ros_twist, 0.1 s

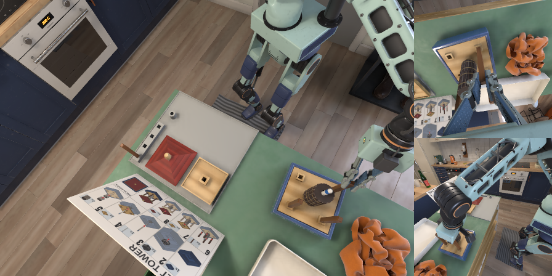R 367 583 208, 35 16 -92, -42 91 0, 12. Base. Camera 679 473 879, -13 -35 -93, -78 62 -13

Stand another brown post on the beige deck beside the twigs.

twist: {linear: {x: 0.001, y: -0.001, z: -0.029}, angular: {x: 0.00, y: 0.00, z: 0.00}}
gripper: {position: 0.000}
cmd_vel: {linear: {x: 0.000, y: 0.000}, angular: {z: 0.00}}
